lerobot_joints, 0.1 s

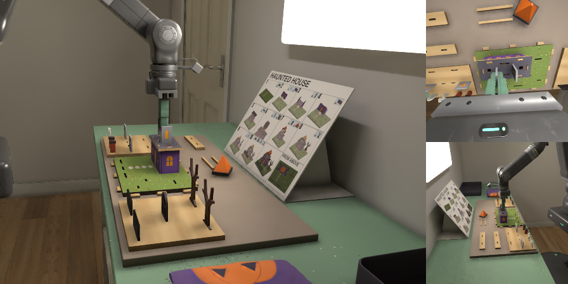R joints 6 39 89 0 52 4, 536 -114 139, 0 0 -100, -17 -98 0, 3. Torso joints 477. Base. Camera 165 -1072 366, 46 85 -26, 88 -47 4
{"j1.pos": 5.9, "j2.pos": 38.8, "j3.pos": 89.2, "j4.pos": 0.2, "j5.pos": 51.7, "j6.pos": 4.0, "grip.pos": 3, "t1.pos": 477.2, "forward.pos": 0.0, "left.pos": 0.0, "turn_left.pos": 0.0}

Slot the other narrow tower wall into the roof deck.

{"j1.pos": 6.0, "j2.pos": 39.3, "j3.pos": 89.2, "j4.pos": 0.2, "j5.pos": 51.3, "j6.pos": 3.9, "grip.pos": 0, "t1.pos": 477.2, "forward.pos": 0.0, "left.pos": 0.0, "turn_left.pos": 0.0}
